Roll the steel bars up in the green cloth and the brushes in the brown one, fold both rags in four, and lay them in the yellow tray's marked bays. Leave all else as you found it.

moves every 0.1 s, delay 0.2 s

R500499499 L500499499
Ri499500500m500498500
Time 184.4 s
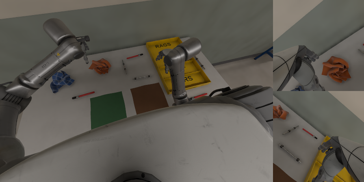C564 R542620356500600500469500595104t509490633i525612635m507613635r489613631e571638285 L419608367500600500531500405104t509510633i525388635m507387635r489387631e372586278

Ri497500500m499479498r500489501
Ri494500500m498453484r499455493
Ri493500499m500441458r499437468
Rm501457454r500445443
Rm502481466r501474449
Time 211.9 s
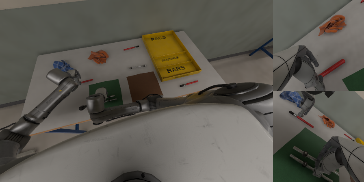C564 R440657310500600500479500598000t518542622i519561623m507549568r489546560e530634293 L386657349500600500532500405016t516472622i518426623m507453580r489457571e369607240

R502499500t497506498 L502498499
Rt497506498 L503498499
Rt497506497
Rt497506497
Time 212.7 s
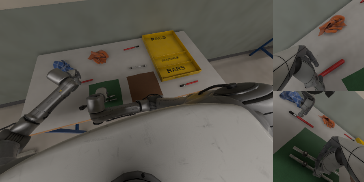C564 R441657310500600500479500598000t518542622i519561623m507549568r489546560e530634293 L387657349500600500532500405016t516472622i518426623m507453580r489457571e369607240

R501503500501501500500t497506498e499498505 L501506500
R502504500500501500500t497506498e499499501 L501508499
R502505499500502500500t497506498 L501509499
R501506499500502500500t497506497 L501509500
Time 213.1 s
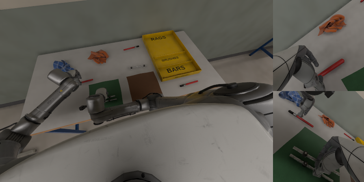C564 R441658310500600500480500598000t518542623i519561623m507549568r489546560e530633294 L387659349500600500532500405016t516472622i518426623m507453580r489457571e370608240

R501506499500502500500t497506497 L501510500
R501505500500502500500t497506497 L500510500
R501504499t497506498 L501507500
R501503499500501500500t497506498 L501504500
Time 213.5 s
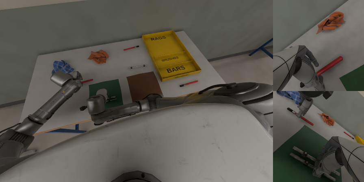C564 R441661310500600500483500599000t518542622i519561623m507549568r489546560e530634293 L387664349500600500532500405016t516472622i518426623m507453580r489457571e371610239

Rt497506498
Rt497506498
Rt497506498
Rt497506498
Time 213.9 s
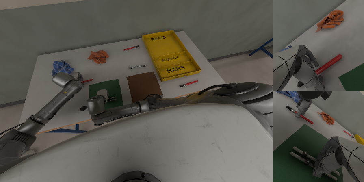C564 R441662310500600500484500599000t518542623i519561623m507549568r489546560e530634293 L387665350500600500532500405016t516472622i518426623m507453580r489457571e372611240

Rt498505498i501495498 Lt500499500i500500501
Rt499502499i500498499 Lt501496501i500504501
Rt500499500i500501500 Lt501495500
Lt501495500i500505500
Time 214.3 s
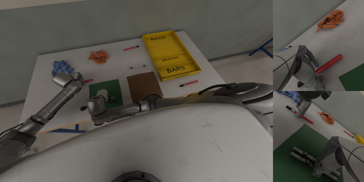C564 R441662310500600500484500599000t518542623i519561624m507549568r489546560e530634293 L387665350500600500532500405016t516472622i518427623m507453580r489457571e372611240

Rt500499500i500501500 Lt501495500i501505500
Rt500498500i500502500 Lt501495500i501505500
Rt500497500i500503500 Lt501495500i501505500
Rt499492500i499506500m500499505r500498504 Lt501495500i500504500
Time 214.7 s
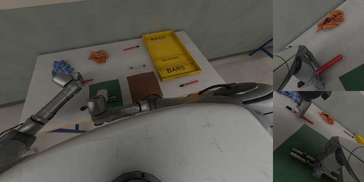C564 R441662310500600500484500599000t518541623i519563624m507549568r489546560e530634293 L387665350500600500532500405007t517466622i518432623m507453580r489457571e372611240

Ri499506500m500499506r500499506 Lt501495500i500504500
Ri499503500m500500506r500499507 Lt500498499i500501499
Rm500500507r500499506 Lt500496498i500504498m500500498r500500498
Rm500500506r500499505 Lt500495498i501505498m500500496r500500497
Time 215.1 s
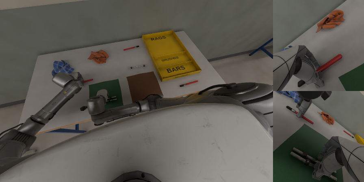C564 R441662310500600500484500599008t517534623i518569623m507547573r489545565e530634293 L387665350500600500532500405002t518462623i519435624m507453580r489457571e372611240

Rm500500502 Lt500495498r500500497
Rm500500502 L502500499t500495499m500500497r500500497
Rm500500502 Lt500495499m500500497r500500497
Rm500500502r500499501 Lt500495499m500500497r500500497
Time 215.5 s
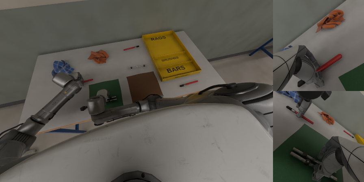C564 R441662310500600500484500599009t517533623i518569624m507548578r489544570e530634293 L387665350500600500532500405001t518461622i519435623m507453576r489457568e372611240

Rm500500501 Lt500495498m500500497r500500497
Lt500495498m500500497r500499497
R501498500 L501499499
R501496500 L501497499t500495498m500500497r500499497
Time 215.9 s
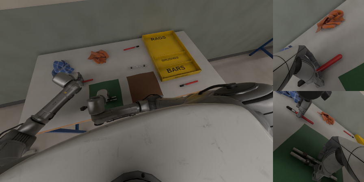C564 R441662310500600500484500599009t517533623i518569624m507547580r489543572e530634293 L387665350500600500532500405001t518461622i519435623m507453573r489457565e372611240

R501493499e498497506 L501494500
R501491499e497495510 L501492500
R501490500e497496509 L501490500t500496499i501506498m500499498r500498499
R502489500 L501490499
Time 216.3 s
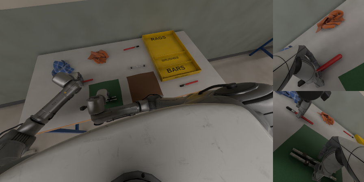C564 R441660310500600500484500599009t517533623i518569624m507547580r489543572e529633295 L387664350500600500532500405001t518461622i519435623m507453569r489455561e371610240

R503488501 L501489499
R505488504 L500489499
R510489511e506494516 L499489498
R516489519e513493522 L498490496
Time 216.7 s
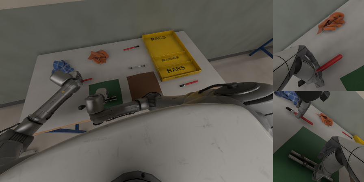C564 R441656311500600500484500599009t517533623i518569624m507547580r489543572e529632296 L387660349500600500532500405001t518461622i519435623m507452568r489454561e370609240

R521489526500499500500 L497490495
R524489529 L497489495t500495498
R525489530 L496488494
R525489531 L495489494
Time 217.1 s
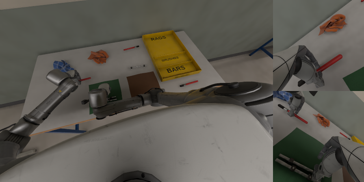C564 R448652319500600500483500599009t517533623i518569624m507547580r489543572e536630304 L385657348500600500532500405001t518461622i519435623m507452568r489454561e368607238

R526490532501499500500e525493519 L496491494
R527492533e526495514 L496492494
R528496534e527496509 L496494494
R529499534500500500500e529495509 L496496494
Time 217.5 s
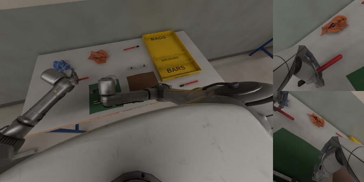C564 R458647333500600500482500598009t517533623i518569624m507547580r489543572e547628311 L383653346500600500532500405001t518461622i519435623m507452568r489454561e365604236

R530501535e531492512 L496497494
R530502536500499500500 L496498495t500495499
R530502537 L496498495t500495499
R530501537 L496498494t500495499
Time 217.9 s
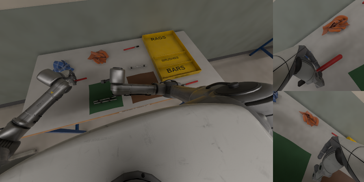C564 R470648348500600500482500598009t517533623i518569624m507547580r489543572e559625315 L381652343500600500532500405001t518461622i519435623m507452568r489454561e364603233

R530501537 L495498494t500495498
R530501536e527487510 L496498494t500495498
R530502536 L496498494t500495498
R530502536 L496498494t500495498
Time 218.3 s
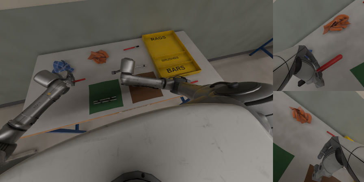C564 R482649363500600499481501598009t517533623i518569624m507547580r489543572e571621318 L378651341500600500532500405002t518461622i519435623m507452568r489454561e363602231

R529501536501499500500 L496498494t500495499
R529501536 L496498494t500495499
R527503533e519487507 L496498494t500495499
R525506529 L495498493t500495498
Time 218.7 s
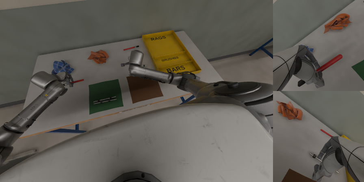C564 R494650379501600500480500598009t517533623i518569624m507547580r489543572e580616321 L376651339500600500532500405002t518461622i519435623m507452568r489454561e362601228

R518509521 L495498492t500495498
R511512512 L496499491t500495498
R505512504 L497499492t500495498
R502509501 L498499494t500495498e497495497
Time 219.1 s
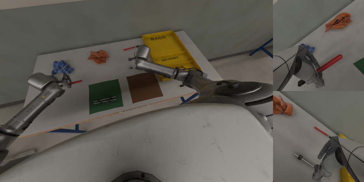C564 R502653390501600500480500598009t517533623i518569624m507547580r489543572e585613322 L374650336500600500532500405002t518461622i519436623m507452568r489454561e360599225

R501505499 L499499496t500495499
Lt500495499
R501500499 Lt500495499
Lt500495498
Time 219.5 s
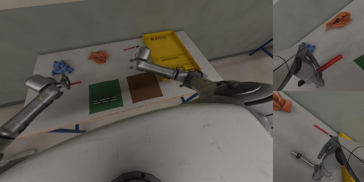C564 R503656391501600500480500598009t517533623i518569624m507547580r489543572e585614321 L373651334500600500532500405002t518461622i519436623m507452568r489454561e360598223

Lt500495498
Lt500495498
R501500499t500497500i500502500 Lt500495498
R501503500 Lt500495498
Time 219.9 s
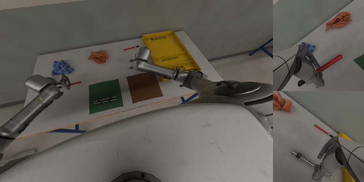C564 R503657391501600500480500598009t517533623i518569624m507547580r489543572e585614321 L373651334500600500532500405002t518461622i519436623m507452568r489454561e359598223

R501506500500499501500 Lt500495499
R502510499 Lt500495499
R502511499500499500500 Lt500495499
R501511500 Lt500495498
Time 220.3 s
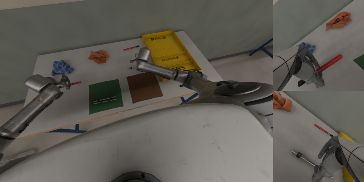C564 R503658391500600500479500598013t516530623i518571624m507547580r489543572e585615320 L373651334500600500532500405002t518461622i519436623m507452568r489454561e360598223

R501510500 Lt500495498
R501509499 Lt500495498
R501507499 Lt500495498
R501505499 Lt500495498
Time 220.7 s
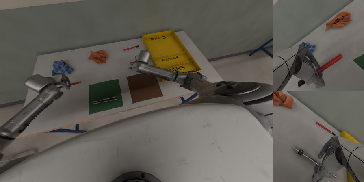C564 R503663391500600500479500598013t516530623i518571624m507547580r489543572e584616319 L373651334500600500532500405002t518461622i519436623m507452568r489454561e360598223

Lt500495498
Lt500495499
R501500499 Lt499495499
Lt499495499
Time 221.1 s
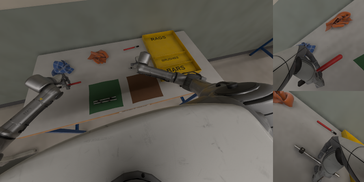C564 R503665391500600500479500598013t516530623i518571624m507547580r489543572e584616319 L373651334500600500532500405001t518461622i519436623m507452568r489454561e359598223

Ri499501500 Lt500495498
Rt501504499i500497500 Lt500495498
Rt501506500i500496501 Lt500495498
Lt499495498
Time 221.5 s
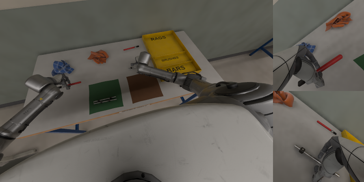C564 R503665391500600500479500598013t516530623i518571623m507547580r489543572e584616319 L373651334500600500532500405002t518461622i519436623m507452568r489454561e360598224

Rt501505500i501495500 Lt499495498
Rt501505500i501494500 Lt499495499
Rt501505500 Lt499495499
Rt501505500i500495500 Lt499495499
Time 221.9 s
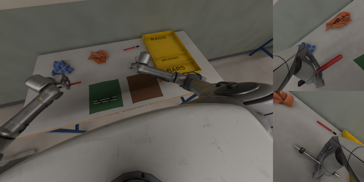C564 R503665391500600500479500598004t517537622i518566624m507547580r489543572e584616319 L373651334500600500532500405002t518461622i519436623m507452568r489454561e359598224

Rt501505500i500495500 Lt500495498
Rt500501499i500499499 Lt500495498
Rt500504498i501496498m500500499r500501498 Lt499495498
Rt500506497i501494496m500500496r500500497 Lt499495498
